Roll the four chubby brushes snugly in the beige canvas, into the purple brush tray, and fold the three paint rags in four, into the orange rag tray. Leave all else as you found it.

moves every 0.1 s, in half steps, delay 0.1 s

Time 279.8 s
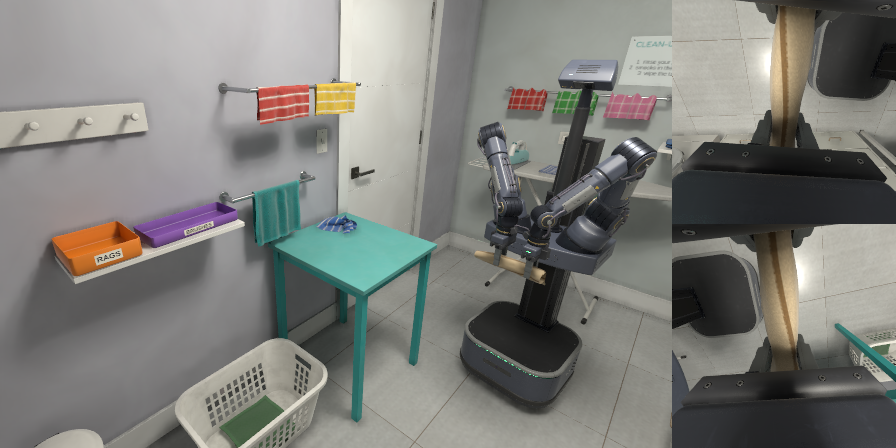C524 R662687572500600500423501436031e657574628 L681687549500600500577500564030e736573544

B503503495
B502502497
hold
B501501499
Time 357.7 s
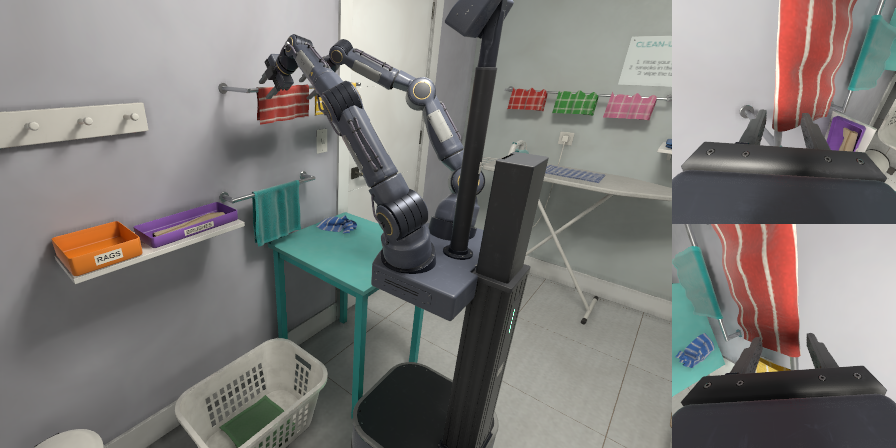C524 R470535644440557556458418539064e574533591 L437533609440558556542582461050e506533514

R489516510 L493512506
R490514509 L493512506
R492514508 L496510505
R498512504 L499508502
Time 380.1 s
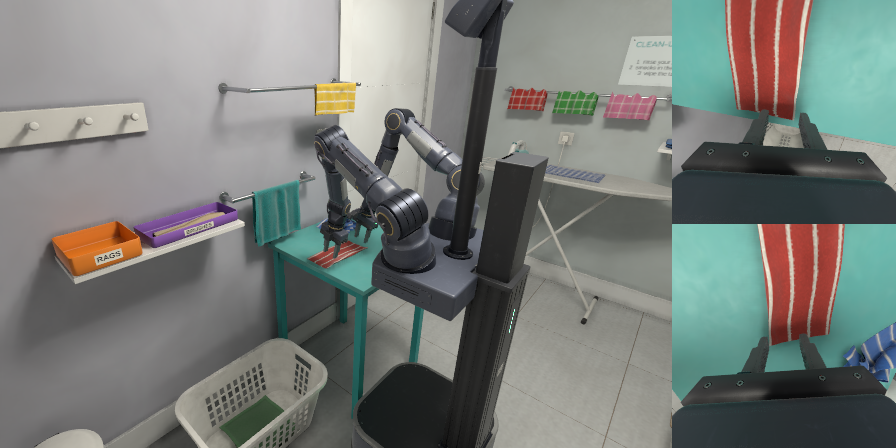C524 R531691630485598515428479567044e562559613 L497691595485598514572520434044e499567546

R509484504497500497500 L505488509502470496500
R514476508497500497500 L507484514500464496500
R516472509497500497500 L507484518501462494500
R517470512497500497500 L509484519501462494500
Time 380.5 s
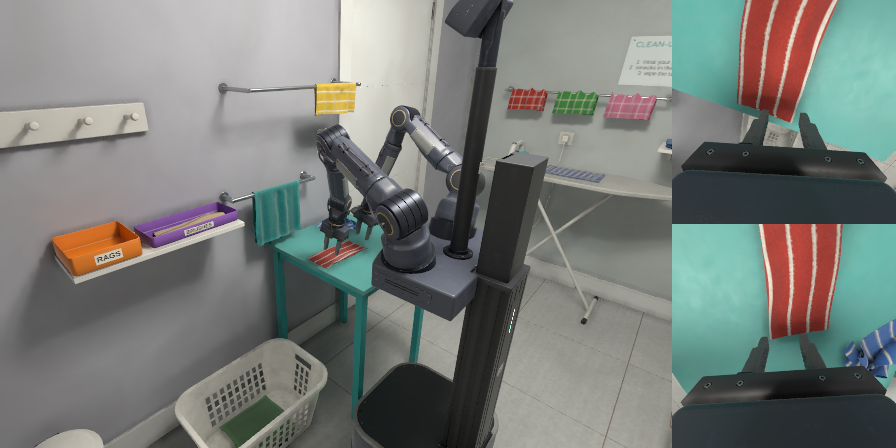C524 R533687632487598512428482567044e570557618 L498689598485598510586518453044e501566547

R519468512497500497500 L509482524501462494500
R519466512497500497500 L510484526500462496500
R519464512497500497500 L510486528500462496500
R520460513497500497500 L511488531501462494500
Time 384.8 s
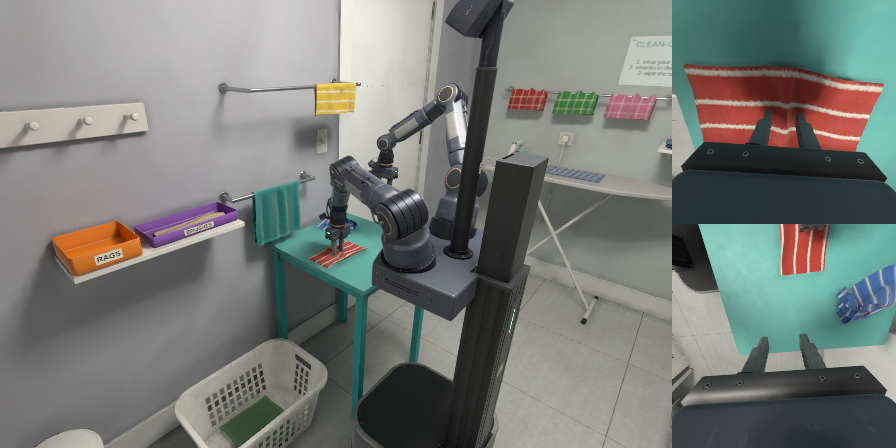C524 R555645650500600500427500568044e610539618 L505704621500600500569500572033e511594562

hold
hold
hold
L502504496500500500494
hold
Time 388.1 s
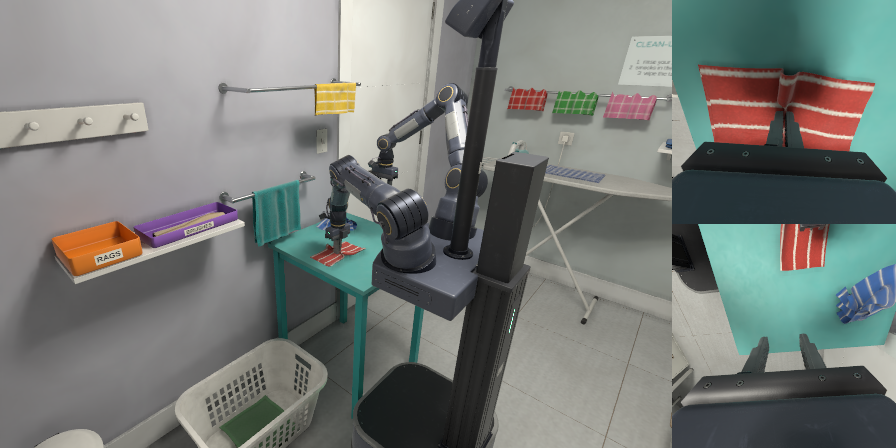C524 R555645650500600500427500568044e610539618 L505703621500600500569500572003e510593562

L501468498
L501458498e489476491
L501452498e490470489
L500454496e497470492
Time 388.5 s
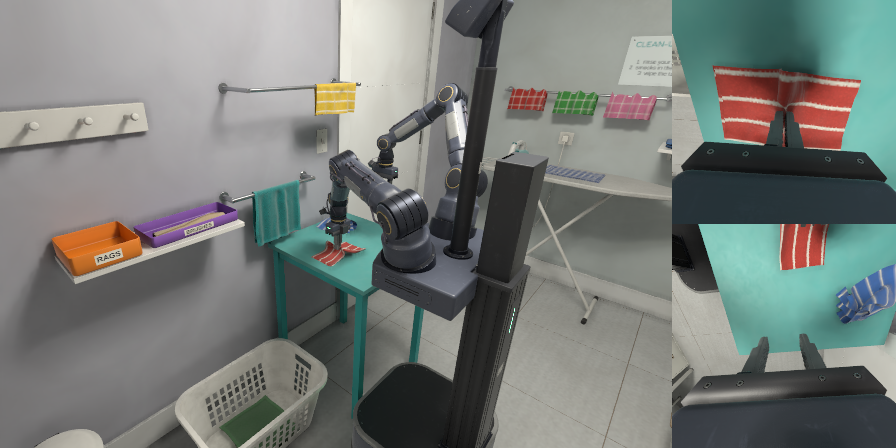C524 R556645650500600500427500568044e610539618 L505696621500600500569500572003e509587560

L501452498
L501452498
L499452497
L500454496
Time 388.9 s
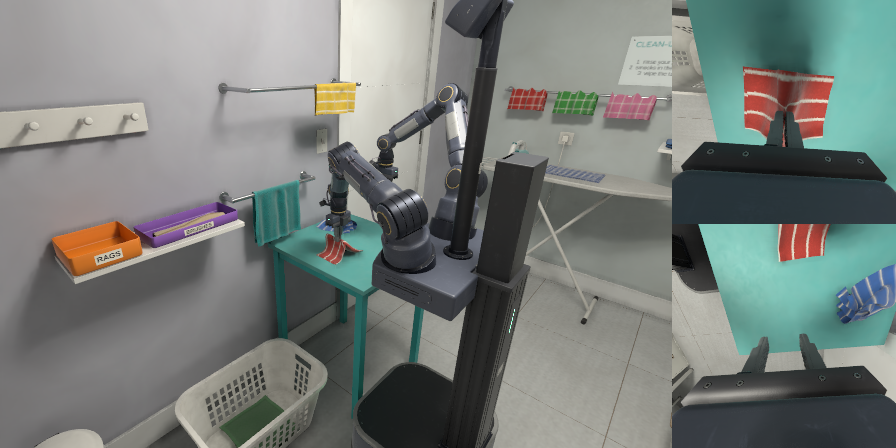C524 R556645650500600500427500568044e610539618 L505688621500600500569500572003e509581559

L501454498
L501454498
L502454496
L501454498
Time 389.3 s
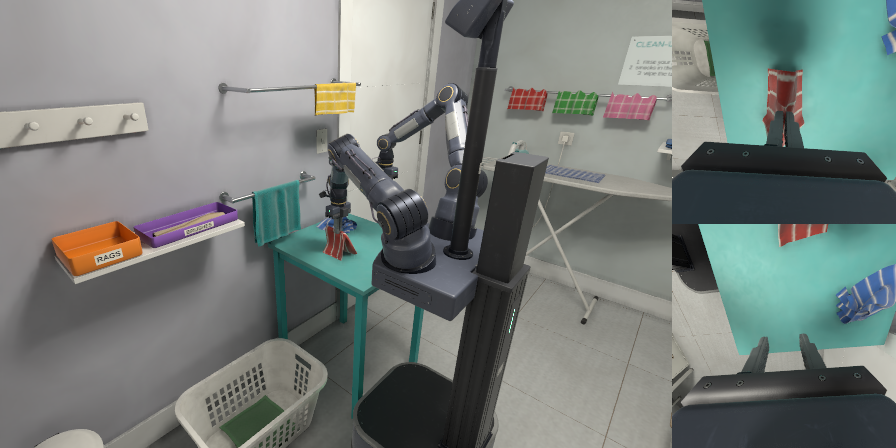C524 R555645650500600500427500568044e610539618 L505677621500600500569500572003e509573556

L499452497
L499456497
L500472496
hold
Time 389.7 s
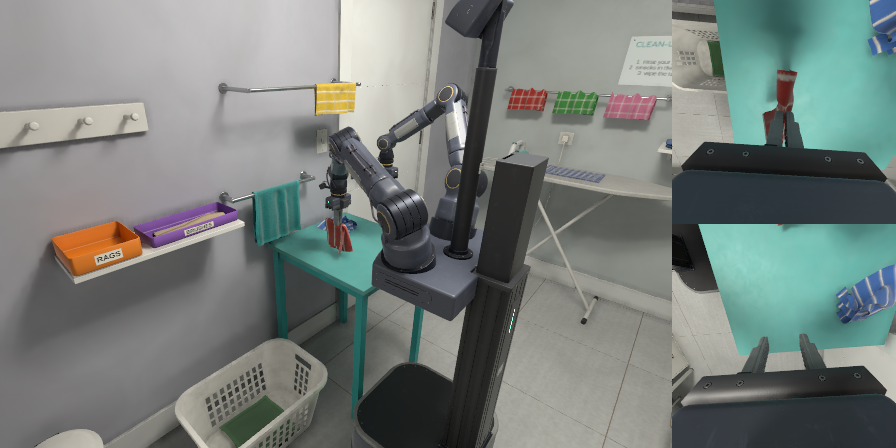C524 R555645650500600500427500568044e610539618 L505668621500600500569500572003e510568554

hold
hold
L501498498
hold
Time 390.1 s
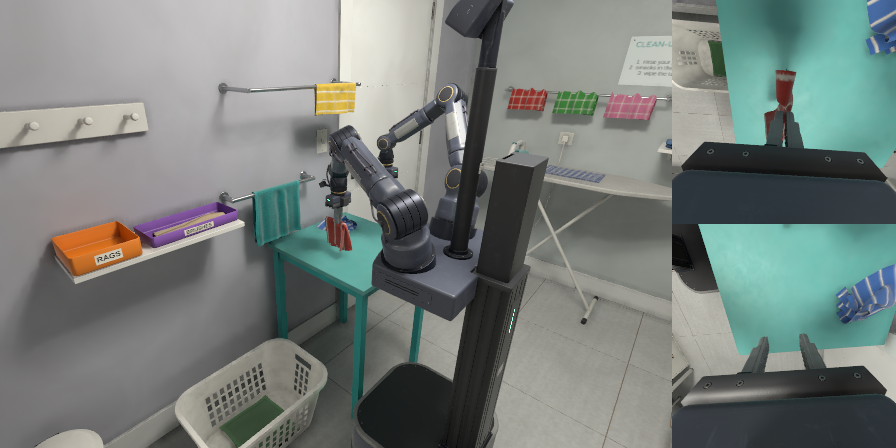C524 R555645650500600500427500568044e610539618 L505667621500600500569500572003e510568554

hold
hold
hold
hold
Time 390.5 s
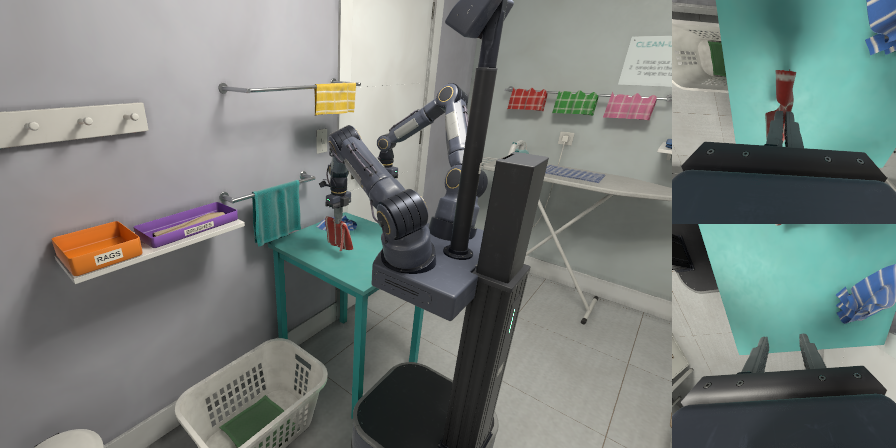C524 R555645650500600500427500568044e610539618 L505667621500600500569500572003e510568554

hold
hold
hold
hold
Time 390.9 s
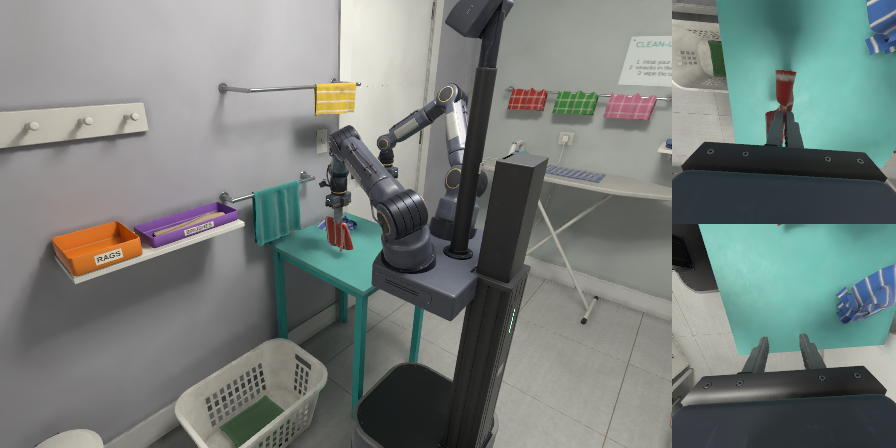C524 R555645650500600500427500568044e610539618 L505667621500600500569500572003e510568554

hold
hold
hold
hold
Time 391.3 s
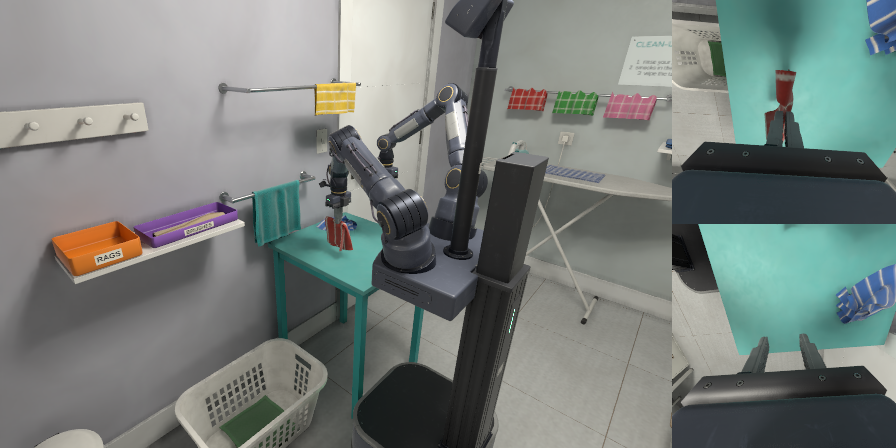C524 R555645650500600500427500568044e610539618 L505667621500600500569500572003e510568554

hold
hold
hold
hold
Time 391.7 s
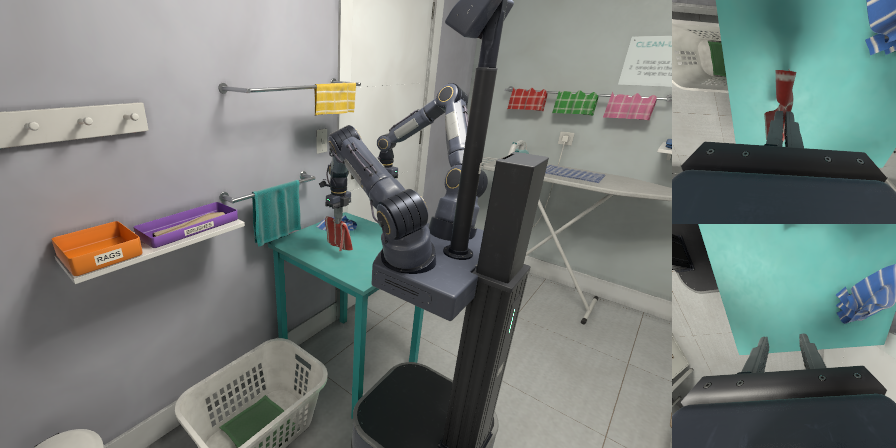C524 R555645650500600500427500568044e610539618 L505667621500600500569500572003e510568554

hold
hold
hold
hold
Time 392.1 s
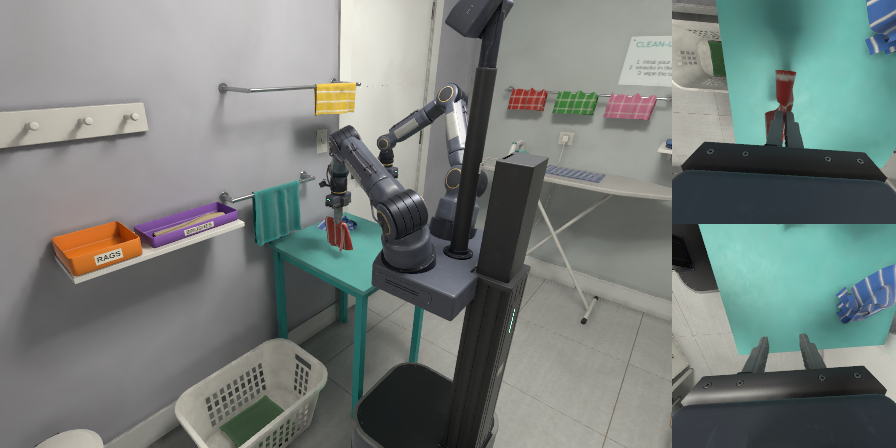C524 R555645650500600500427500568044e610539618 L505667621500600500569500572003e510568554

hold
L496480494499514502500
L491460492499526506500
L486446487501532509500
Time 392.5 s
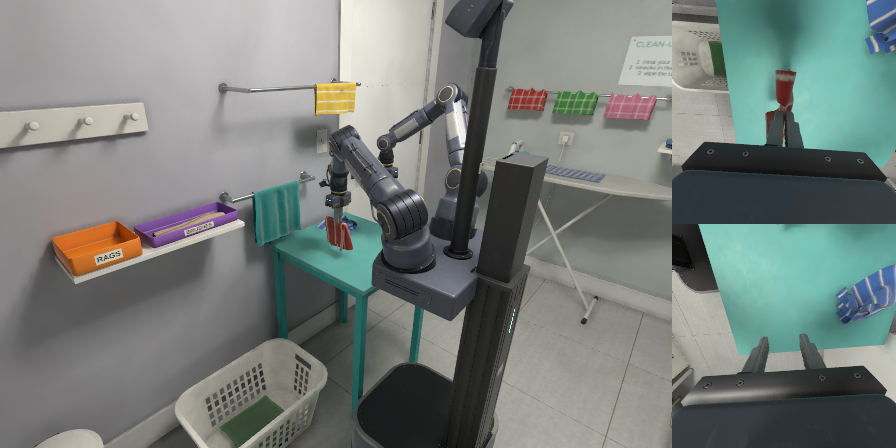C524 R555645650500600500427500568044e610539618 L505666621499600500572501570003e510567553

L485442485501532509500
L482436481499532508500
L476430479499532508500
L470428474499532508500
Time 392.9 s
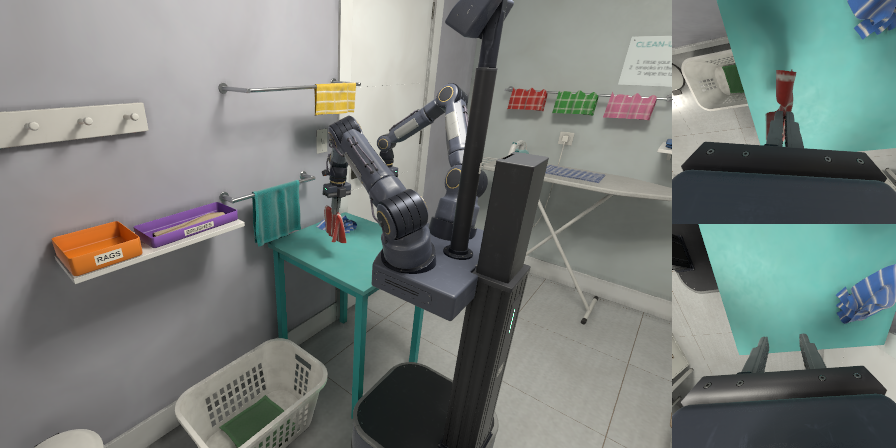C524 R555645650500600500427500568044e610539618 L501652618492600501587506548003e509556546

L465426470499532506500
L460424466499532508500
L456424461501532509500
L451428457499530508500
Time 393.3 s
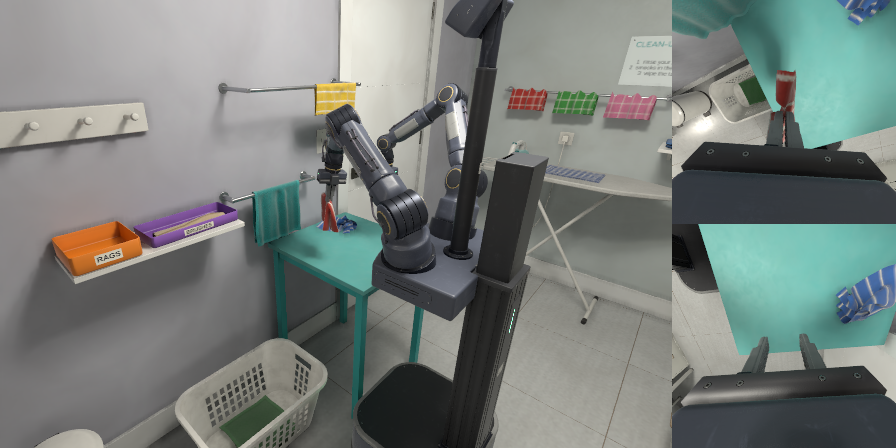C524 R555645650500600500427500568044e610539618 L493636612487599503596512526003e507547536

L446430453499530508500
L443434450499532506500e477472438
L440434448501532509500e476474435
L437440445501532509500
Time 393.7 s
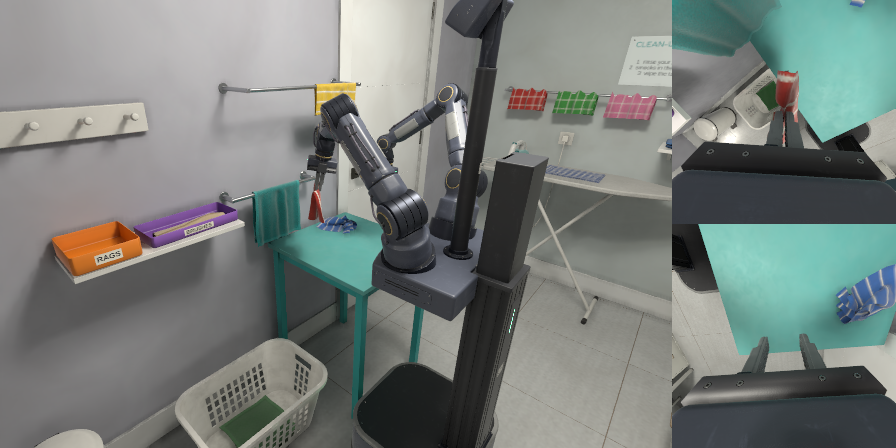C524 R556645650500600500427500568044e610539618 L481622602483598507598517503003e503540522

L437444445499532508500
R501498498 L437448445499532508500
L436452446499532508500
L438458447499532508500
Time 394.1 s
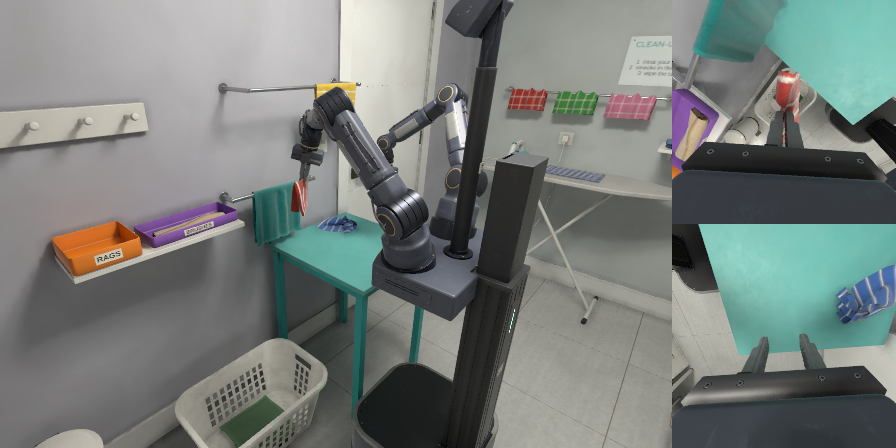C524 R555645650500600500427500568044e610539618 L469611593479597510596523483003e500536512

L438462447501532509500
L441464449501532509500
L448468454499532508500
L451472457499532508500
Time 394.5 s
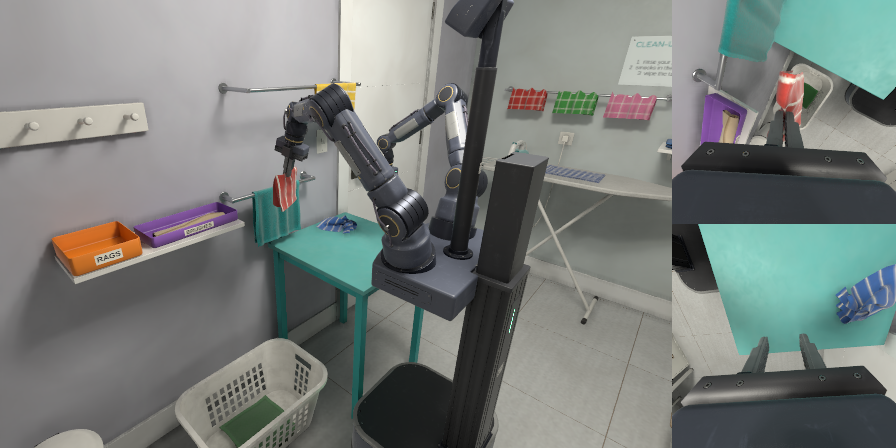C524 R555645650500600500427500568044e610539618 L456603582476596516588528462003e499534501

L456476461501532509500
L460480466501532509500
L469484471501530507500
L483490484500518504500
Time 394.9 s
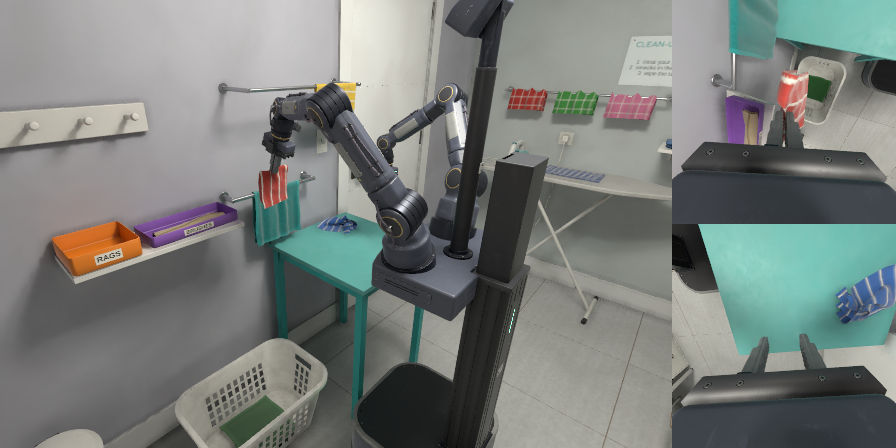C524 R555645650500600500427500568044e610539618 L445598574475594522573533440003e497534491

hold
L501498498
hold
hold
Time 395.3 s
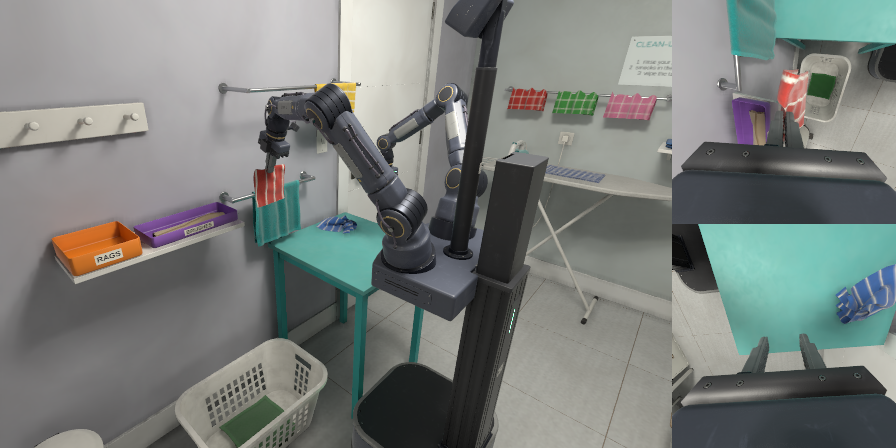C524 R555645650500600500427500568044e610539618 L443597572475594523569534436003e497534491

hold
B499502500
B494511499
B488524498
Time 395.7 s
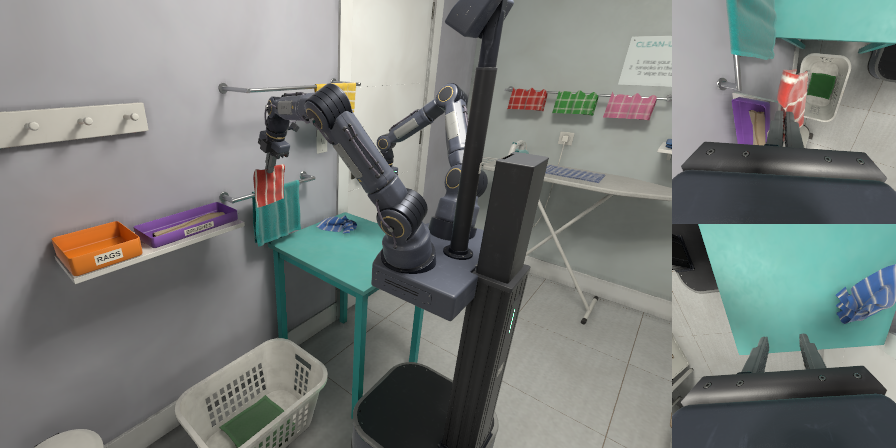C524 R555645650500600500427500568044e610539617 L443597572475594523569534436003e497534489

B483534498
B482535498
B487526499
B494514499
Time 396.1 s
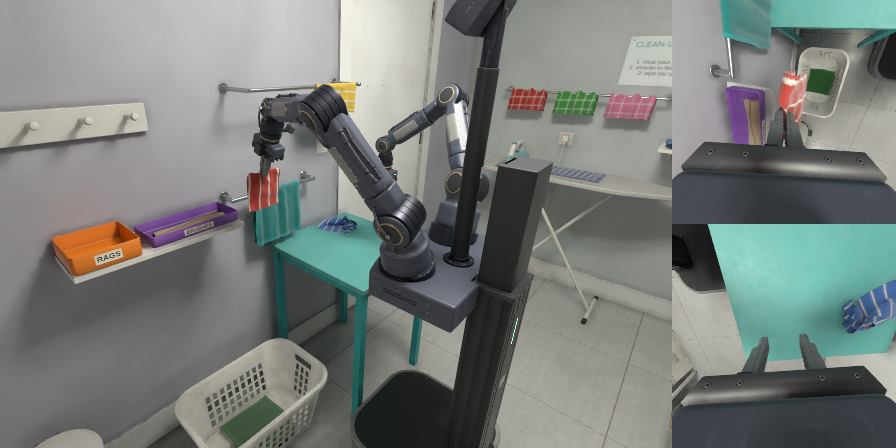C524 R552644634500600500427500568044e606539602 L439597557475594524569535436003e493534475

B499510499
B501519498
B501534498
B501547497
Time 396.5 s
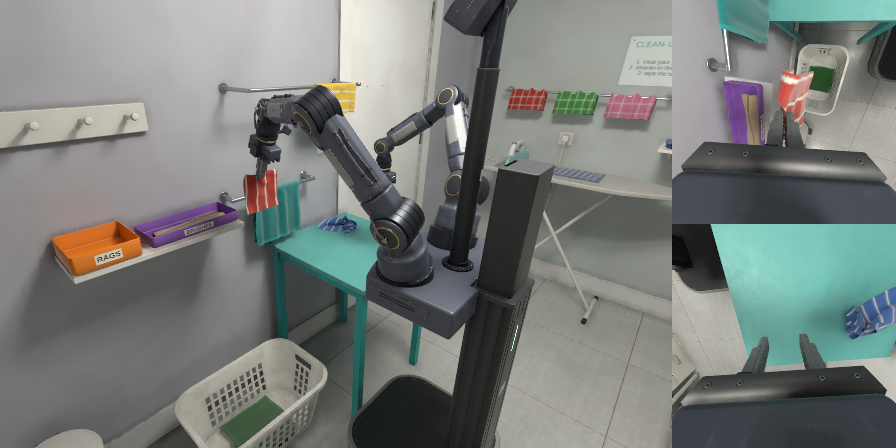C524 R550646632500600499427500569044e604539599 L438597556475594523568534435003e490534472

B501556496
B501562496
L504498502500502500500 B501563496
B501561496
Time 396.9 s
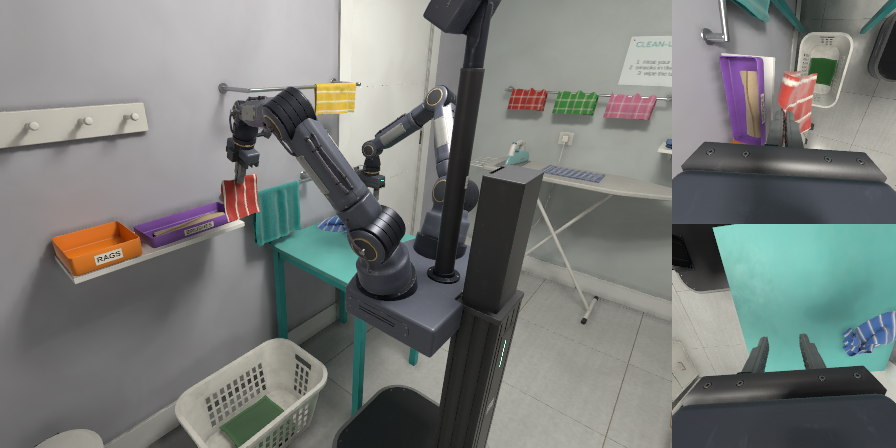C524 R536645615500600500428500569044e590539582 L422597539475594524568534435003e474534457

B501555496
B501546497
B501534498
B500521498
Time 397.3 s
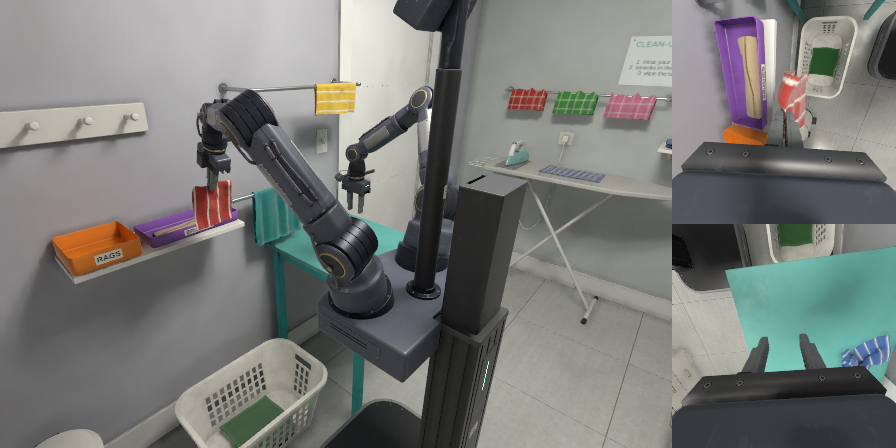C524 R520645598500600500429500570044e574539565 L406597523476594525567534434003e458534441

B500509499
B503509500
B509519500
B515532500
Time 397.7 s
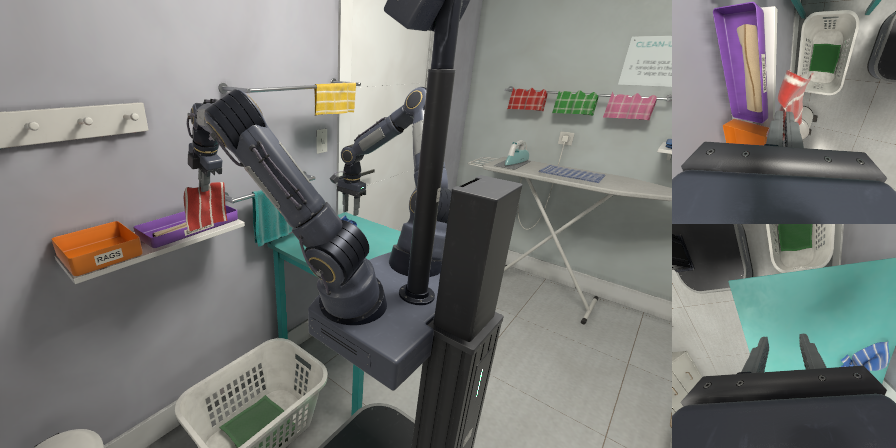C524 R516645594499600500429500571044e567539559 L402597520475594524566535433003e450534436

B519543500
B522551499
B524556499
B525558499
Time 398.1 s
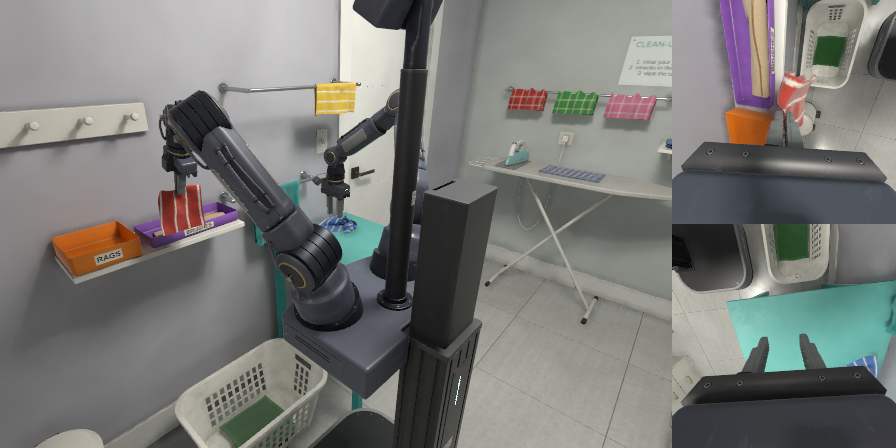C524 R496645585500600500429500571044e547539551 L381597512476594524566534434003e429534427

B525557500
B523554500
B520547500
B516537499
